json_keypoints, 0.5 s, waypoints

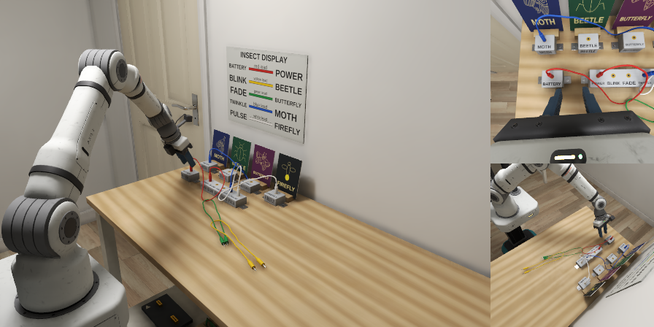R 678 355 921, 47 -1 -88, 0 -100 1, 39. Base. Camera -136 -766 1465, 65 66 -37, 71 -71 -1
{"arm": {"points": [622.2, 355.4, 1026.7, 678.6, 384.3, 920.6, 678.4, 325.0, 920.9]}, "base": [0.0, 0.0, 0.000]}

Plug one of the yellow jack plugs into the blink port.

{"arm": {"points": [622.7, 201.1, 1043.1, 604.9, 234.9, 923.2, 624.7, 162.1, 923.5]}, "base": [-0.1, 0.0, 0.000]}
